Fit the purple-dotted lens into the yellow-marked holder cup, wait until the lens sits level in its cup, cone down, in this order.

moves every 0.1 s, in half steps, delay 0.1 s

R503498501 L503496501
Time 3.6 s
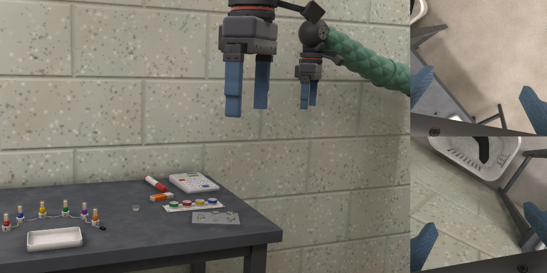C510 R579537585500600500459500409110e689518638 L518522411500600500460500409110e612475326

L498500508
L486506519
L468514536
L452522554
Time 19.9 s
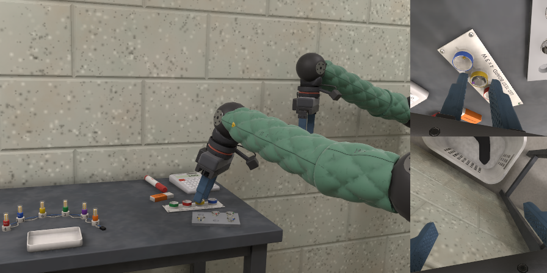C510 R579562585500600500459500409110e688543638 L500591515468594513460500408028e587544402

L502494499500500500506
L502488499
L503480498500500500511
L505470497
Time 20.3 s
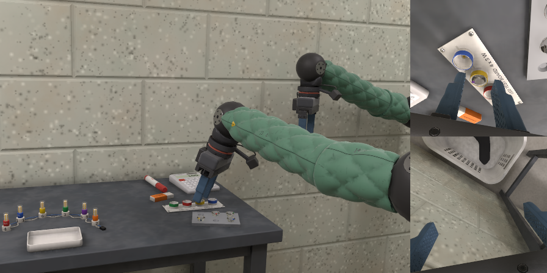C510 R579562585500600500459500409110e688543638 L500590515468594513460500408034e586544401

L511460496500500500506
L518450495
L521446493500500500505
L521448493
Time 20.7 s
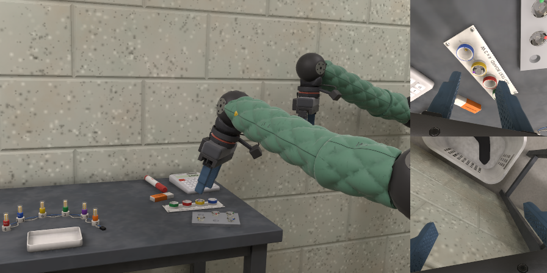C510 R579562585500600500459500409110e688543638 L502582514468594513460500408045e586542399

L517458493
L511474496
L508484498
hold
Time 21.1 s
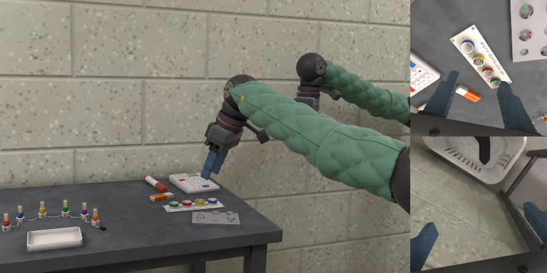C510 R579562585500600500459500409110e688543638 L506574513468594513460500408050e585541397

hold
hold
hold
hold
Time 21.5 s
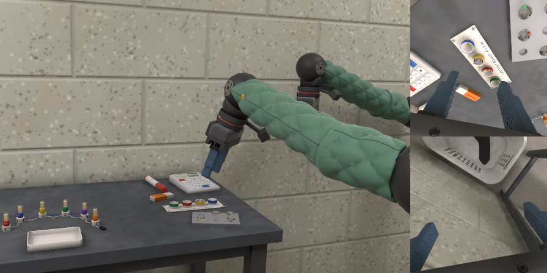C510 R579562585500600500459500409110e688543638 L506573513469594513460500408050e585540396

hold
hold
hold
hold
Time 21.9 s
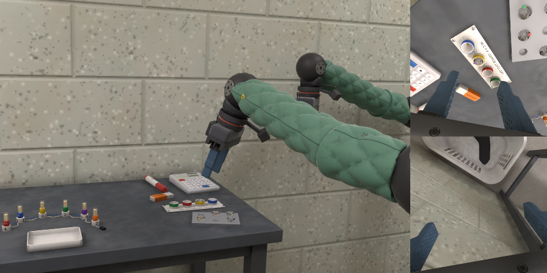C510 R579562585500600500459500409110e688543638 L506573513469594513460500408050e585540396

hold
hold
hold
hold
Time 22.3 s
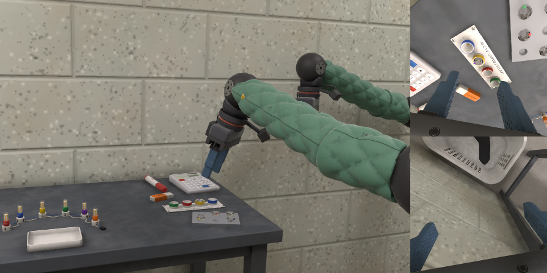C510 R579562585500600500459500409110e688543638 L506573513469594513460500408050e585540396

hold
hold
hold
hold
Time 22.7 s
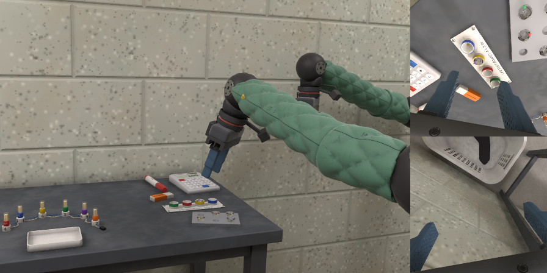C510 R579562585500600500459500409110e688543638 L506573513469594513460500408050e585540396

done
